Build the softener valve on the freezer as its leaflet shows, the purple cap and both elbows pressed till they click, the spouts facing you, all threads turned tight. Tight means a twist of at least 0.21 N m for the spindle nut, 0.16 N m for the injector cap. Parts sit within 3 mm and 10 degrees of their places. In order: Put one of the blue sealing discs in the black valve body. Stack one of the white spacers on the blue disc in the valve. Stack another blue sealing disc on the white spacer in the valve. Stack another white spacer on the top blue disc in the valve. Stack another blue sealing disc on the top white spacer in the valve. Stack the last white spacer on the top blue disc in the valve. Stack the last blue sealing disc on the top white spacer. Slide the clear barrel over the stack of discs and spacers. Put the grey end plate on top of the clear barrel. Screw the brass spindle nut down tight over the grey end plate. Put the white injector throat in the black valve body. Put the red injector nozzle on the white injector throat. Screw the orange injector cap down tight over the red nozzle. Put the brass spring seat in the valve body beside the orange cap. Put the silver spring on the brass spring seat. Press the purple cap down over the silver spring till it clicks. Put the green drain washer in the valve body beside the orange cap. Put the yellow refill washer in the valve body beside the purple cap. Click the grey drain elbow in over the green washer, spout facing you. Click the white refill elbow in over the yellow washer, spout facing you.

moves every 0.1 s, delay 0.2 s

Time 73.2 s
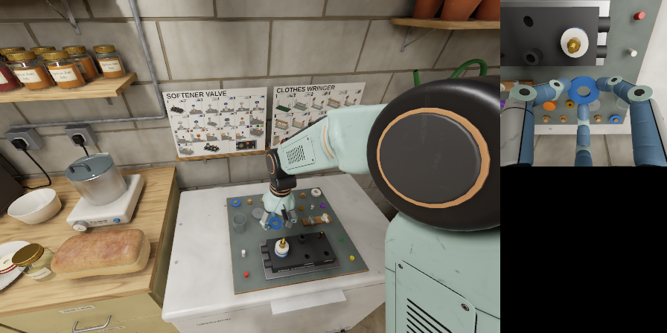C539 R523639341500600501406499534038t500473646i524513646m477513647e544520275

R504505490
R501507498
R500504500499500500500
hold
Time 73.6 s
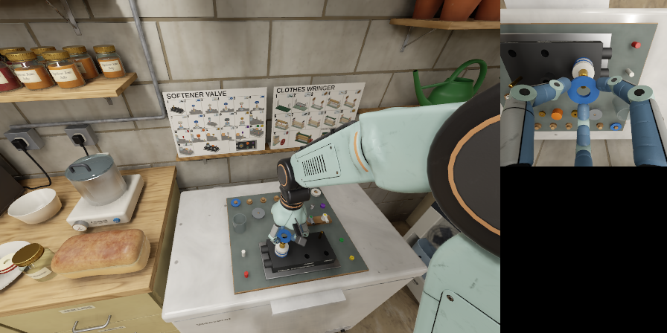C539 R526639333500600500406500534038t500473646i524513646m477513647e546518271

hold
R500506501
R500513502
R500517502
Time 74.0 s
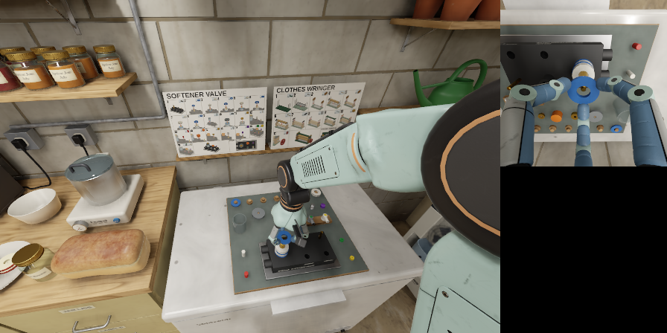C539 R526640333500600500406500534038t500473646i524513646m477513647e545519272

R500518501
R500514500
R500510500
R500510500
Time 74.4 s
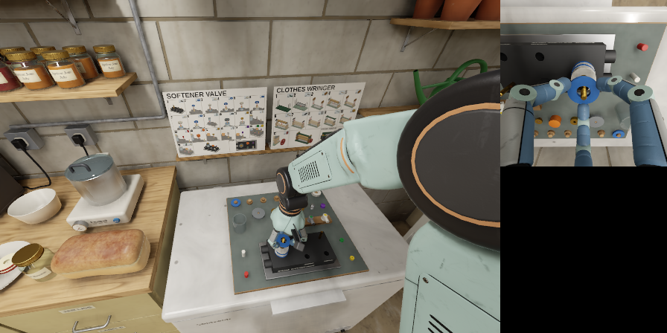C539 R526647334500600500406500534038t500473646i524513646m477513647e544521277

R500511500
R500509500
R500506500
R500503500i495496498
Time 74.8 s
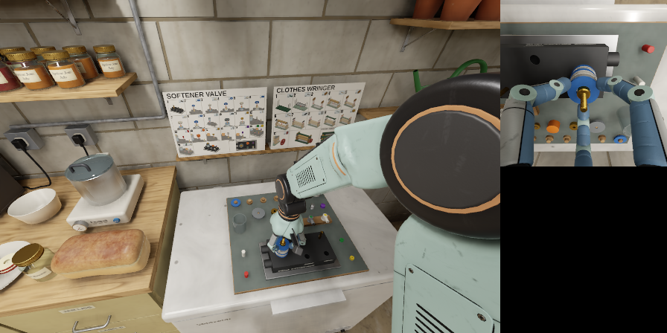C539 R526651334500600500406500534038t500473646i524513646m477513647e543522280

hold
hold
Ri496497499m504498499
R500499500t500501500i499499500m501499500
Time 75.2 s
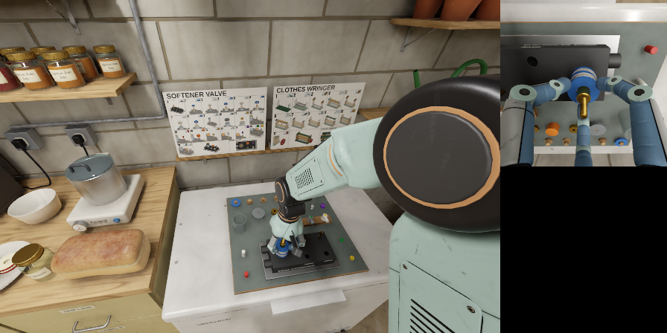C539 R526652334500600500406500534038t500472646i524513646m477513647e543523280

R500498500t500499500i501501500m499501500
R500496500t500497500i502502500m497502500
R500485500t500495500i504503500m496502500
R501474501t500493500i506504500m493504500
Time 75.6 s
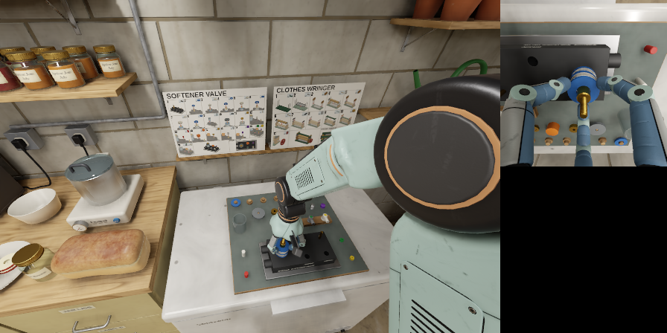C539 R526652334500600500406500534041t500471647i525514647m476514647e543522280

R505470507t500495500
R510472515
R519479528
R526487539
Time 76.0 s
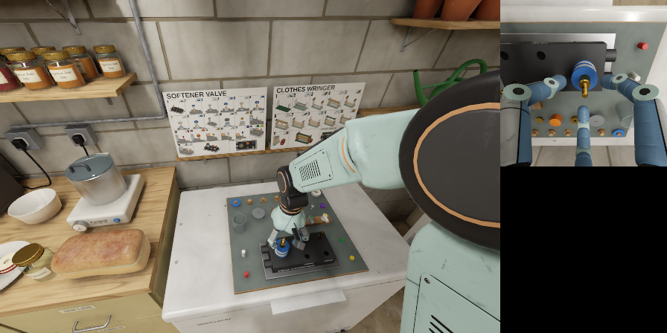C539 R528641336500600500406500534054t500465647i531517647m470517647e546520274

R529494544
R529499544
R530503544
R530505543
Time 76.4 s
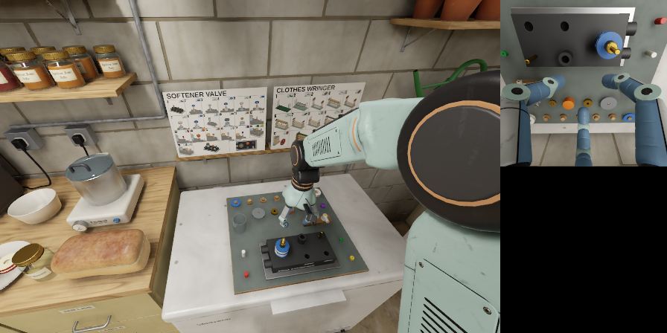C539 R538636353499600499406500534056t500464647i531518647m469518647e548524284

R530507545
R530509545
R529511544
R529512543
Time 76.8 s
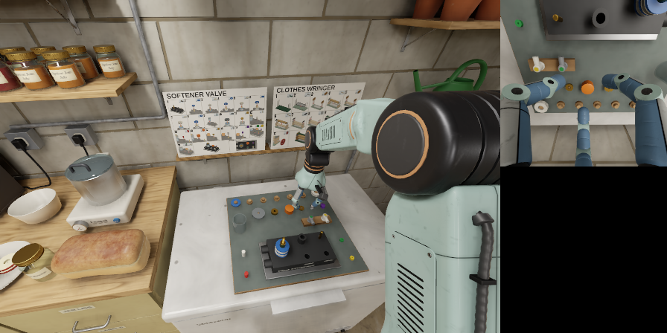C539 R550639372499600499406500534056t500464647i531518647m469518647e552534299

R528514542
R528516542
R527519541
R526522539
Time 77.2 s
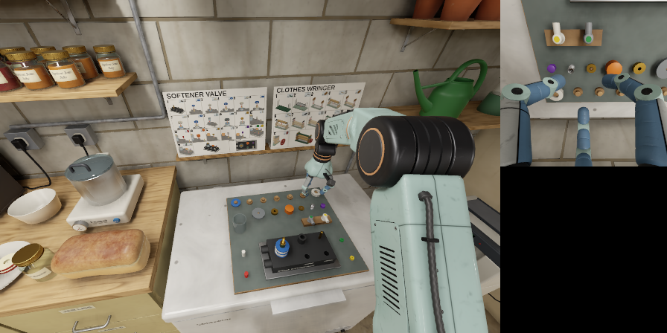C539 R563644391499600499406500534056t500464647i531518647m469518647e558550314

R524527536
R520529531
R512526519
R505521508
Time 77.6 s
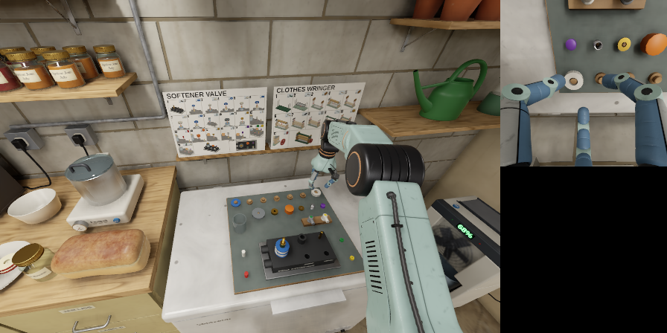C539 R573654407499600499406500534056t500464647i531518647m469518647e563572326

R501510502
hold
hold
R500506500
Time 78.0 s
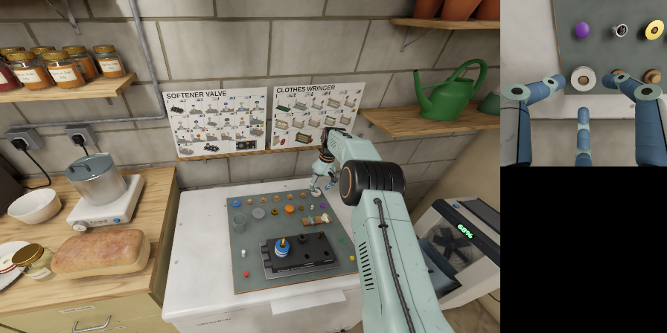C539 R575662411500600499406500534056t500464647i531518647m469518647e564577328

R500512500
R500518500
R500521500
R500517500
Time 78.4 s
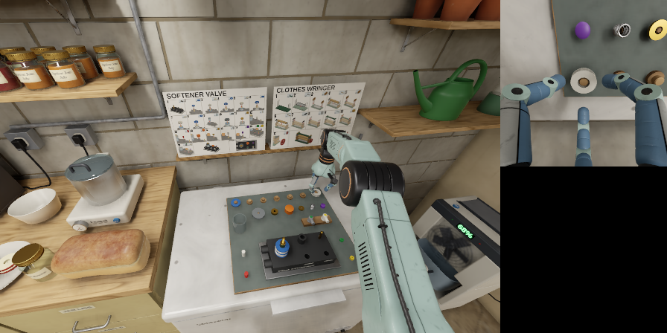C539 R575665411500600500406500534056t500464647i531518647m469518647e564579328

R500511501
hold
hold
hold
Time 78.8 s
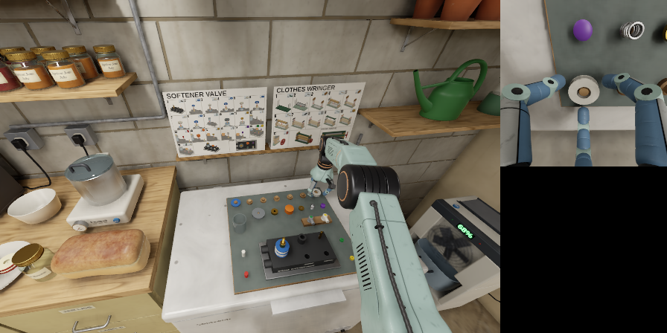C539 R575671411500600500406500534056t500464647i531518647m469518647e564582329

hold
Rt500505500i495497500m505497500
hold
Rt500505500i495497500m505497500
Rt500505500i495497500m505497500
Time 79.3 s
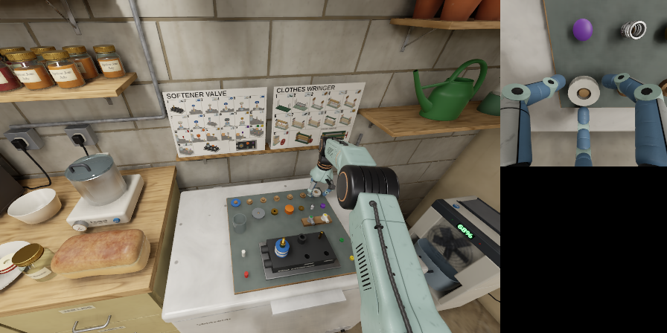C539 R575671411500600500406500534051t500467647i529517647m471516647e564582329

Rt500505500i495497500m505497500
Rt500505500i495497500m505497500
Rt500501500i499499499m502499499
Rt500503498i494497497m506497497
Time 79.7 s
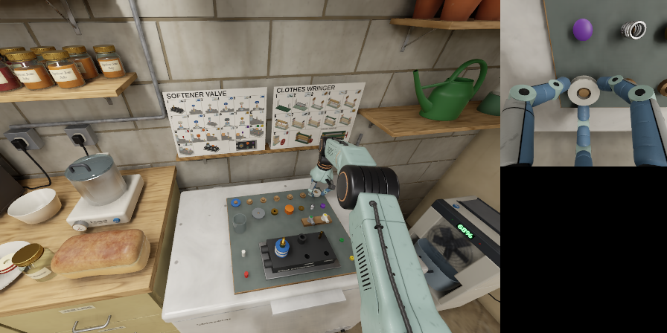C539 R575671411500600500406500534039t500473647i524514647m476513647e564582329

Rt500504498i493496497m507496497
R500497500m506497498
R499492499i494497498
R498485497
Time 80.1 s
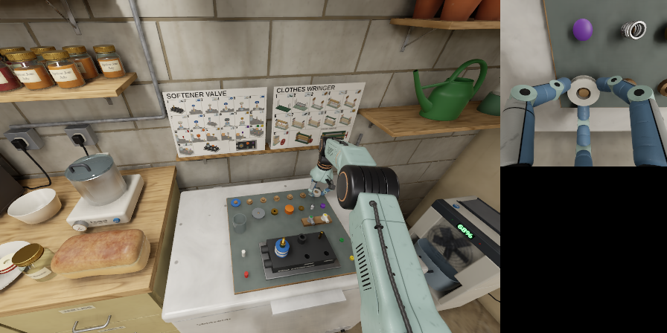C539 R575671411500600500406500534037t500473646i523513646m477513646e564582329

R496479494
R489475484
R481474472
R476476464
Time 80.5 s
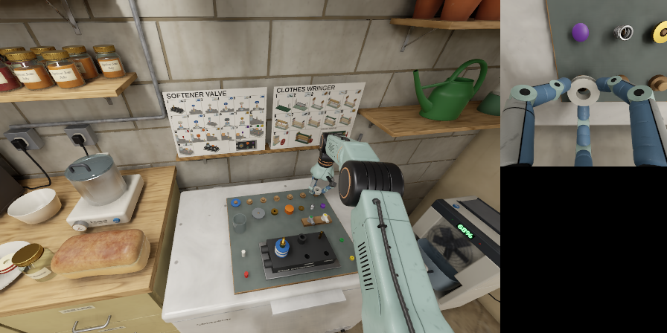C539 R574664409500600500406500534037t500473646i523513646m477513646e563572326

R474478461
R474480461
R473481460
R473483459
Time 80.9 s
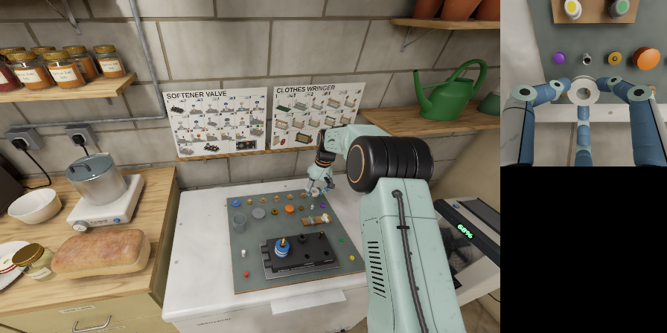C539 R564654394500600501406500534037t500473646i523513646m477513646e557550314

R472484459
R473485460
R473485459
R473486459
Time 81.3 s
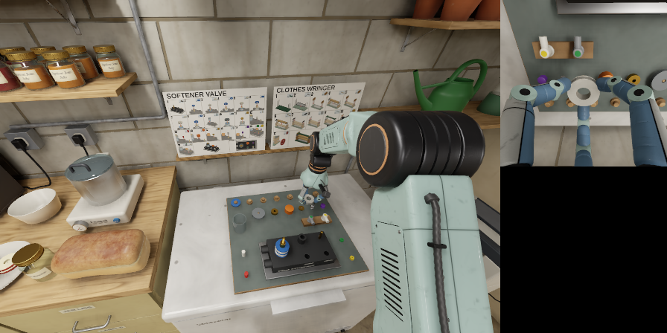C539 R553647376500600501406500534037t500473646i523513646m477513646e552535300

R472487458
R472488459
R472488458
R472489458i495496498m505497498
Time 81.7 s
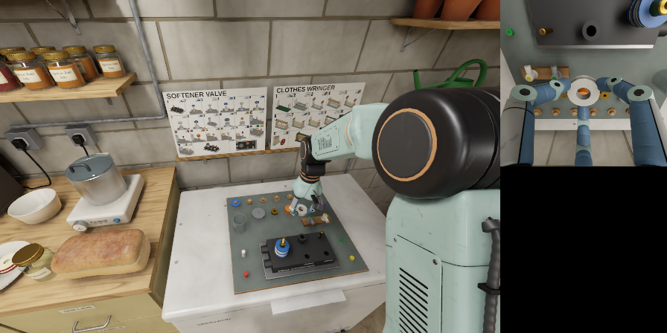C539 R541641357500600501406500534037t500473646i523513646m477513646e548525285

R472491459
R476496466
R482500474
R489504485
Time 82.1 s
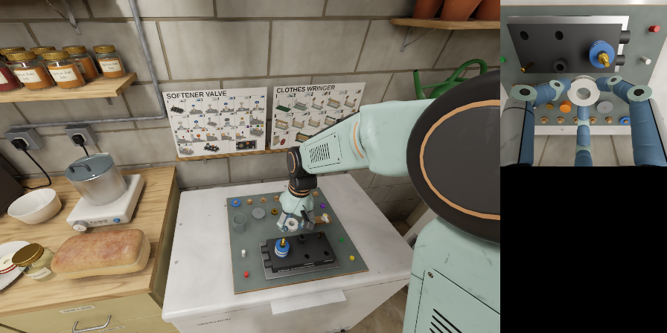C539 R530636339500600501406500534037t500473646i523513646m477512646e546519272

R496507494
hold
R500502500
hold
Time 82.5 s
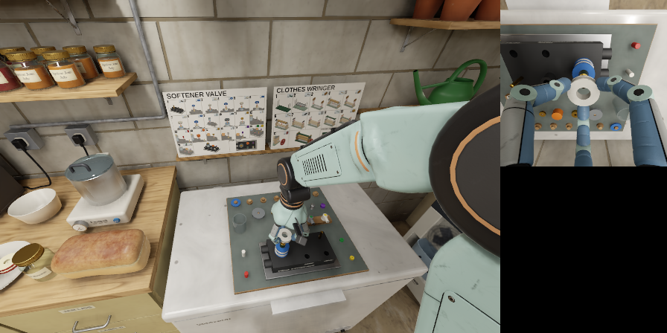C539 R526638333500600500406500534037t500473646i523512646m477512646e546518270

hold
R500507501
R500514502
R500518502
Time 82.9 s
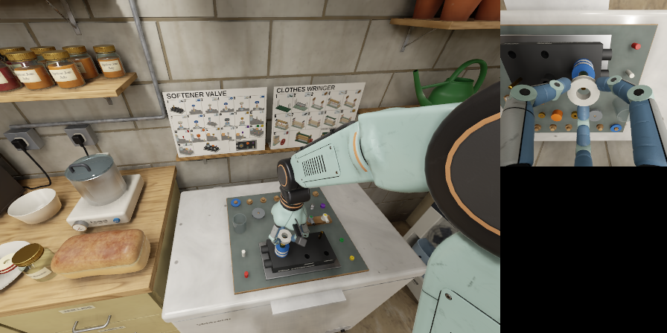C539 R526639334500600500406500534037t500473646i523512646m477512646e545519271

R500517501
R500516500
R500513500
R500510500
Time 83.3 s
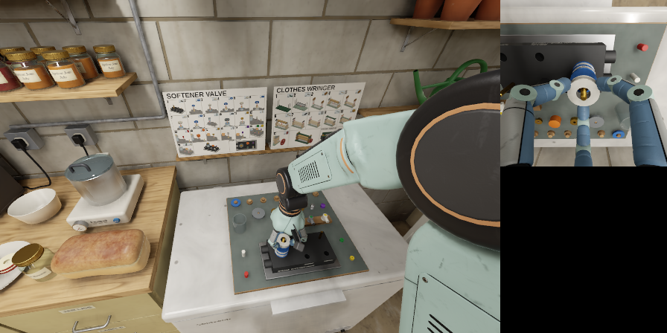C539 R526647334500600500406500534037t500473646i523512646m477512646e544521276

R500508500
R500505500
hold
hold
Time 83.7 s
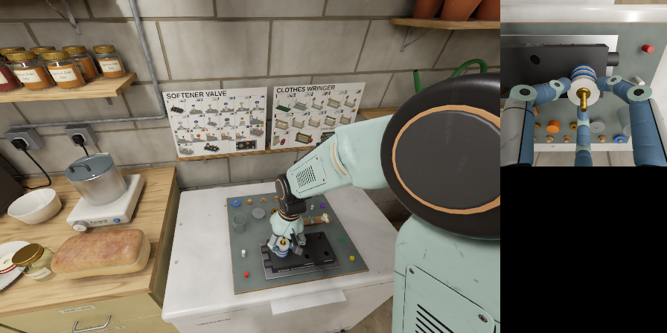C539 R526650334500600500406500534037t500473646i523512646m477512646e543522279

hold
Rt500502499i497498499m502499499
R500499500t500501500i499500500m501500500
R500498500t500498500i502501500m498501500
R500496501t500496500i504502500m496502500
R498490503t500492500i507504500m492505500
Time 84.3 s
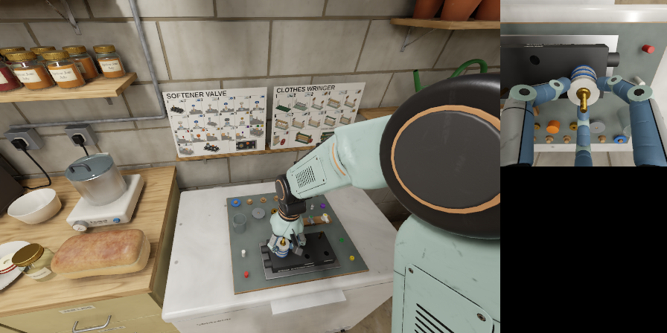C539 R526650334500600500406500534039t500472646i524513647m476513647e543522279

R494485508i506504500
R486487520t500496500m496503500
R478492531t500499500i501501500
R473499539
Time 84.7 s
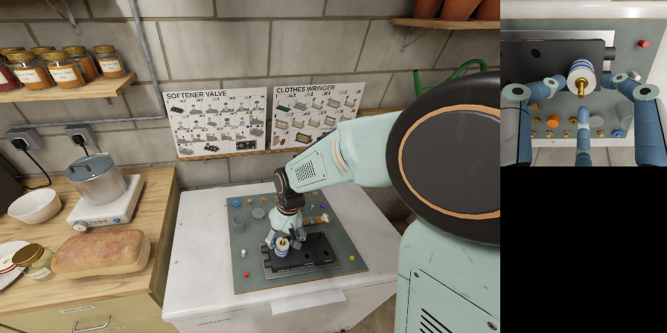C539 R523645338500600500406500534055t500464647i531517647m469517647e543522279

R472503541
R471506542
R471508542
R471510542
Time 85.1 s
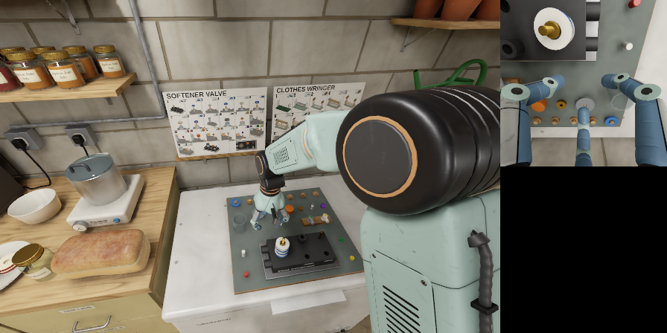C539 R511646355500600499406501534055t500464647i531517647m469518647e536530291

R472510541
R472511540
R472512540
R472514540
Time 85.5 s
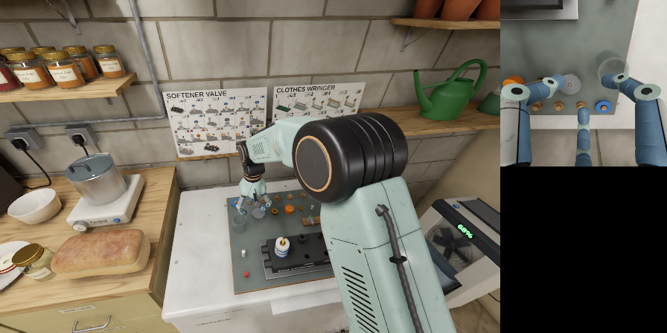C539 R498650373500600499406501534055t500464647i531517647m469518647e528544304

R473516539
R475517536
R479516531
R487515520
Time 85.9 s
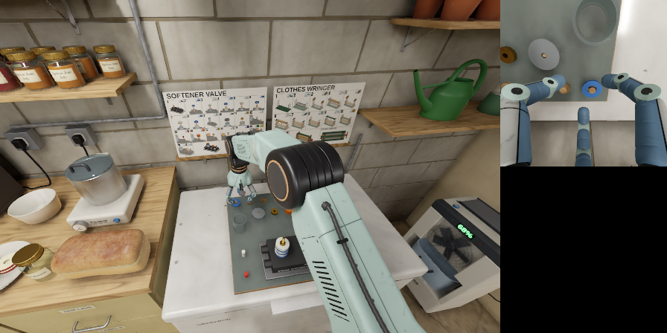C539 R486657389500600499406501534055t500464647i531517647m469518647e521563316

R494514509
R498508503
hold
hold
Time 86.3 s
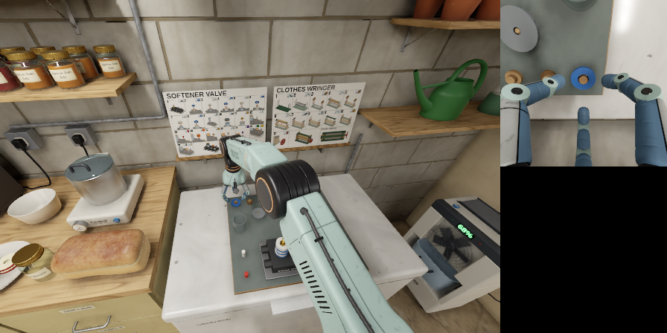C539 R482662394500600499406500534055t500464647i531517647m469518647e518574320

hold
R501506500
R501512499
R501519499
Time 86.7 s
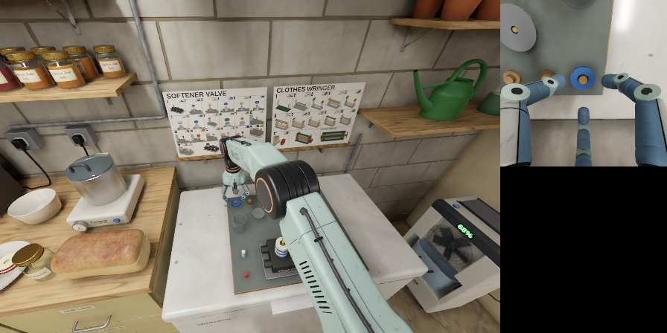C539 R482663394500600500406500534055t500464647i531517647m469518647e518574320

R500520500
R500517500
R500511500
hold
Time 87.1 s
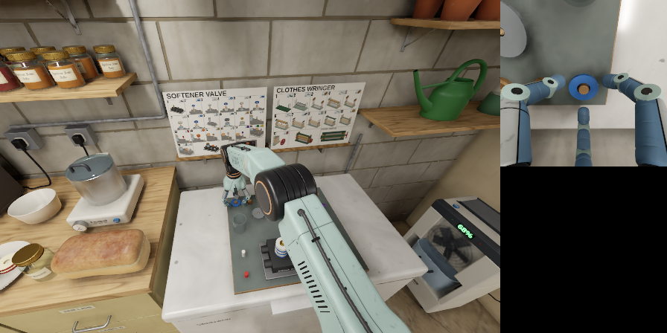C539 R482671394500600500406500534055t500464647i531517647m469518647e517577321

R500501500
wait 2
Rt500505500i495498500m504498500
hold
Rt500505500i495498500m504498500
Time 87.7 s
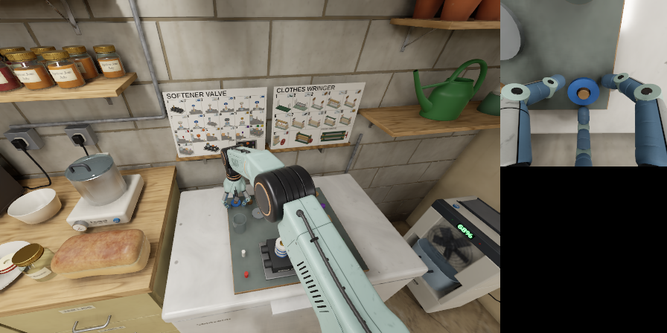C539 R482672394500600500406500534053t500465647i530517647m470517647e517578321

Rt500505500i495497500m504498500
Rt500505500i496497500m504498500
Rt500505500i496497500m504497500
Rt500499500i499500500m501499500
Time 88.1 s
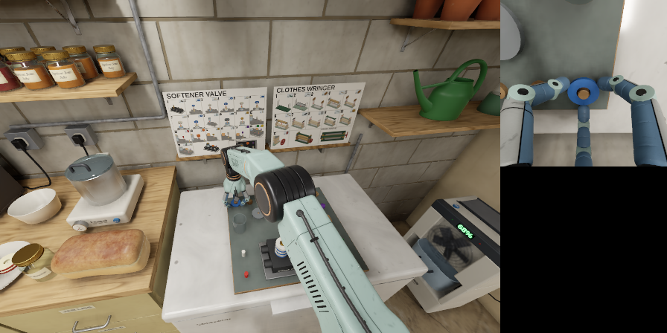C539 R482672394500600500406500534041t500472647i524514647m475515647e517578321

Rt500503499i495497498m504497498
Rt500505498i493496497m506497497
Rm506497498
R500498500
R500495500
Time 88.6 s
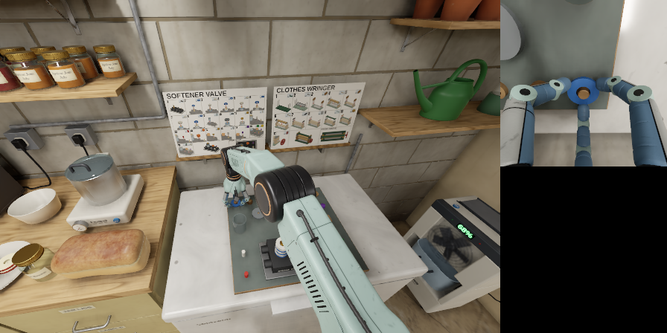C539 R482672394500600500406500534038t500473647i523513646m476514646e517578321

R501488499
R503480496
R509473487
R517470475
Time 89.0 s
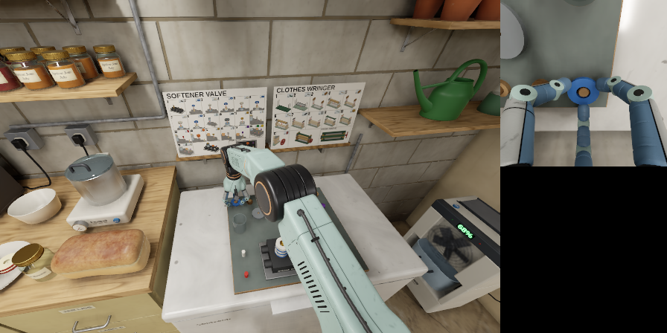C539 R483669394500600500406500534038t500473646i523513646m476514646e518574320

R524470466
R527473461
R528475458
R528478458
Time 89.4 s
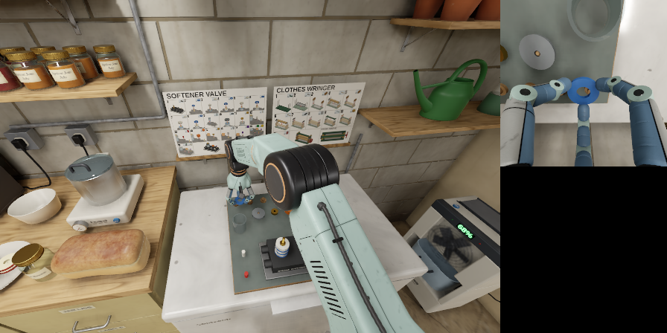C539 R491656383500600501406499534038t500473646i523513646m476514646e525551310

R528480459
R529481458
R530482457
R530483457
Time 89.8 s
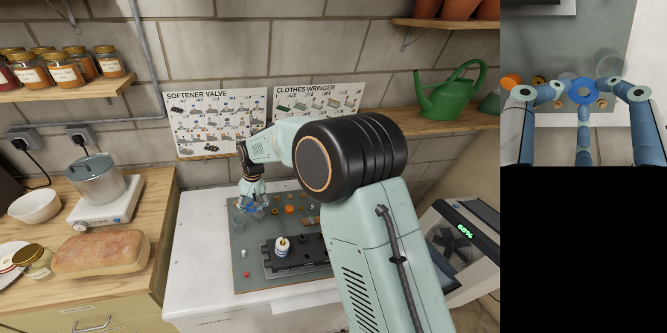C539 R504647365499600501406499534038t500473646i523513646m476514646e533534295

R530484457i495496498
R530485456
R528489459
R524494466
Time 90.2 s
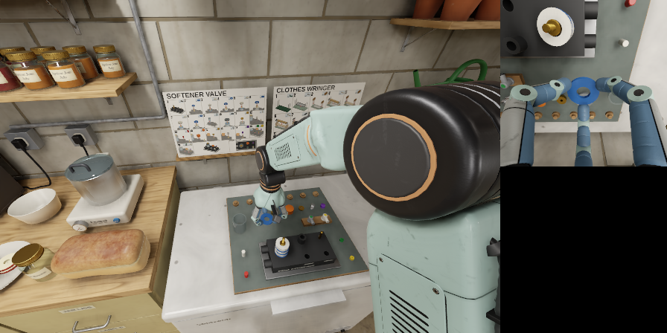C539 R517640346499600501406499534038t500473646i523513646m476514646e542522279

R516501478
R507506490
R502507498
hold
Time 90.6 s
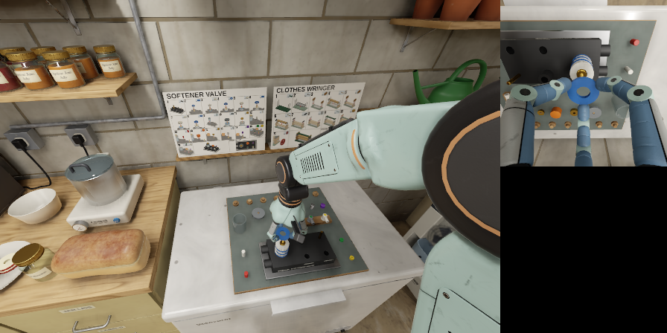C539 R526638334499600500406499534038t500473646i523513646m476514646e546518271

R500501500
hold
hold
R499506500
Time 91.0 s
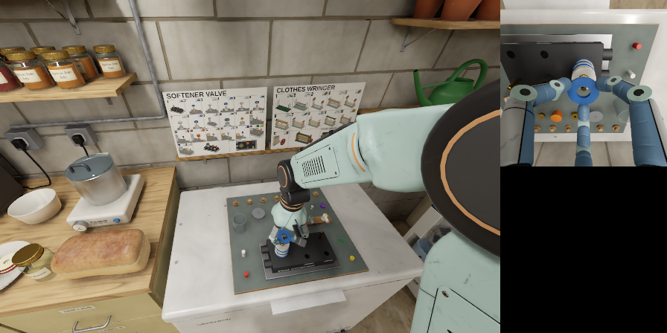C539 R526639333500600500406500534038t500473646i523513646m476514646e545519271

R499513501
R500517501
R500517500
R500514500
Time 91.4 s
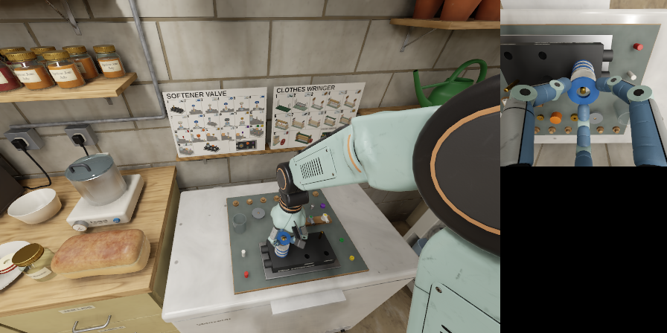C539 R526643334500600500406500534038t500473646i523513646m476514646e545520274

R500508500501500500500
R500504500
R500501500
hold
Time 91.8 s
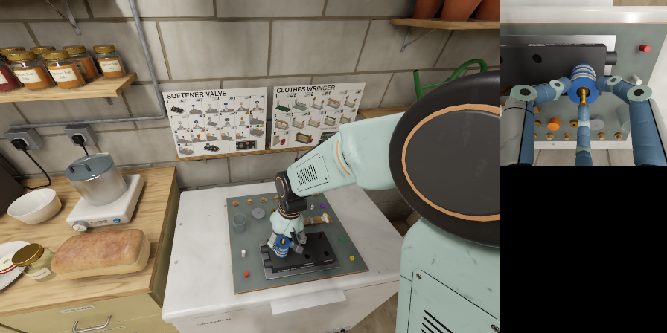C539 R526648333500600500406500534038t500473646i523513646m476514646e544521277

hold
Rt500503499i497498499m502498499
R500499500t500501500i499500500m501500500
R500498500t500498500i502501500m498501500
R500496500t500496500i504502500m496502500
R498488501t500489500i510506500m491505500
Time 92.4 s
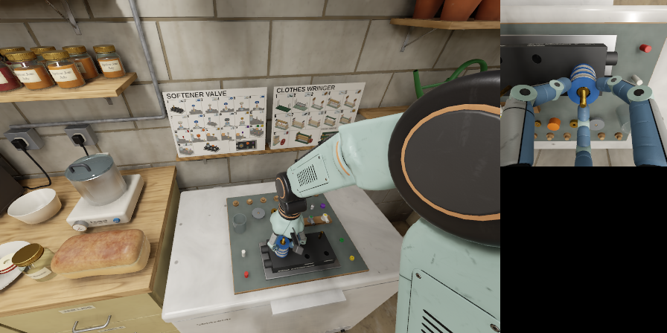C539 R526648334500600500406500534039t500472647i524514647m475514647e544521277

R495480504500499500500t500487500i512507500m490506500
R487478511500497500500t500491500i509505500
R478482518500495500500
R470492526500493500500i501501500
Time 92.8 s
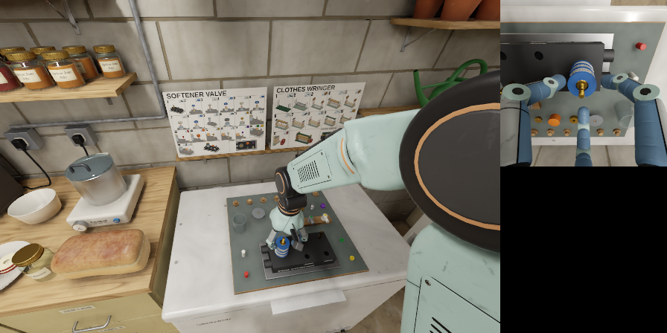C539 R524642335500600501406500533062t500460647i534519647m467519647e544520274

R464500530500492500500
R462507532500492500500
R463511531500493500500
R464515531500493501500
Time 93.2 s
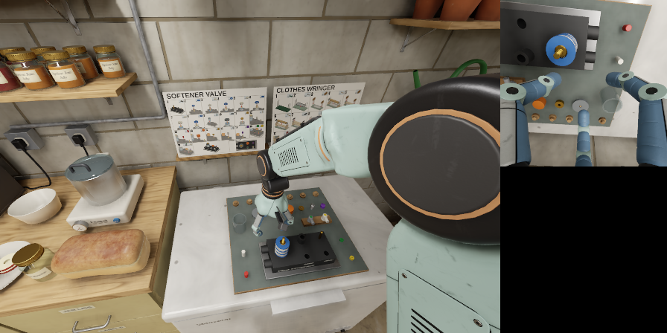C539 R511639346500600500403500523067t500459647i536521647m464521647e537525283

R466517529500493501500
R469520527501493500500
R474521522501495500500
R484519514501497501500
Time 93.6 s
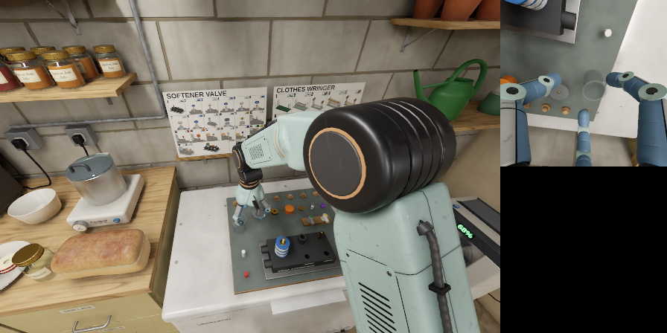C539 R495646359500600499401500512067t500459647i536521647m464521647e528536296

R493515506
R499508502
R500503500
hold
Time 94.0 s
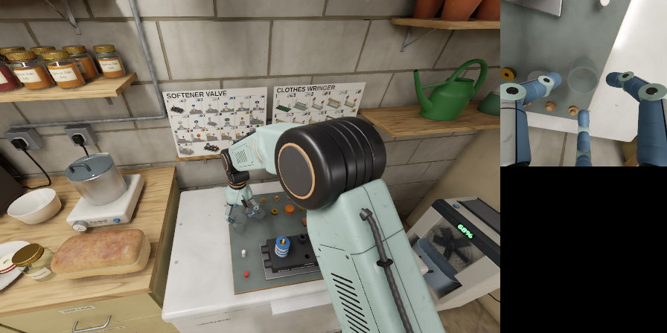C539 R489653364500600500400500508067t500459647i536521647m464521647e524542300

hold
R501506500
R501512500
R501518500
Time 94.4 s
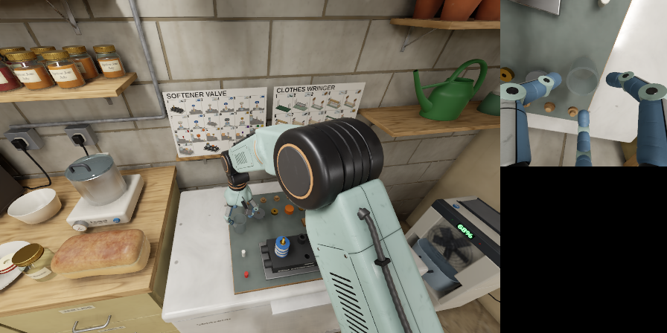C539 R489654364500600500400500509067t500459647i536521647m464521647e524542301

R500521500
R500518500
R500511500
R500505500
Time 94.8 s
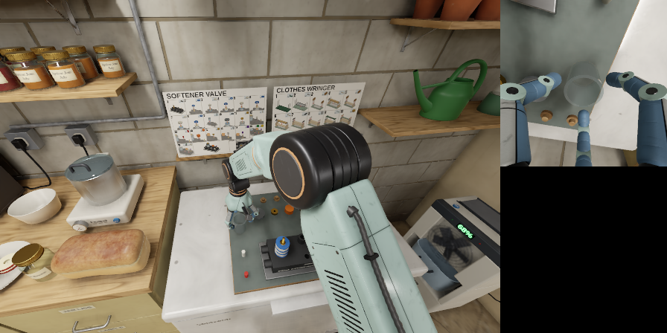C539 R489662364500600500400500509067t500459647i536521647m464521647e523545303

hold
hold
Rt500505500i495497500m504498500
hold
Rt500505500m504497500
